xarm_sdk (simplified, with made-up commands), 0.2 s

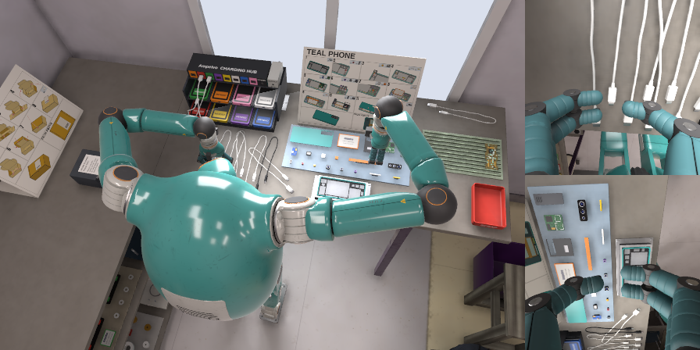R 360 -428 194, -1 1 -100, -100 -1 1, 18, tips 0 -18 129, 12 17 130, -12 17 131. L 314 122 39, -3 0 -100, 3 -100 0, 21, tips 0 19 130, 12 -19 130, -12 -19 130. Base. Camera -354 -322 1348, 44 18 -88, 21 -97 -9
right.set_servo_cartesian([359.7, -427.6, 193.5, 179.6, 0.3, -89.6])
right.set_gripper_position(122)
right.move_thumb(0.0, -18.3, 129.4)
right.move_index(11.5, 17.0, 130.2)
right.move_middle(-11.5, 16.9, 130.6)
left.set_servo_cartesian([313.6, 122.0, 38.6, 179.9, 1.8, 1.8])
left.set_gripper_position(141)
left.move_thumb(0.0, 19.3, 129.7)
left.move_index(11.5, -18.6, 130.3)
left.move_middle(-11.5, -18.9, 130.5)
base.move(0.0, 0.0, 0.0)

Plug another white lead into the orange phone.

right.set_servo_cartesian([359.7, -427.7, 193.4, 179.6, 0.3, -89.6])
right.set_gripper_position(124)
right.move_thumb(0.0, -18.7, 129.4)
right.move_index(11.5, 16.9, 130.3)
right.move_middle(-11.5, 16.8, 130.6)
left.set_servo_cartesian([313.0, 122.3, 35.5, 180.0, 2.1, 0.8])
left.set_gripper_position(143)
left.move_thumb(0.0, 19.2, 129.7)
left.move_index(11.5, -18.5, 130.3)
left.move_middle(-11.5, -18.9, 130.4)
base.move(0.1, 0.0, 0.0)
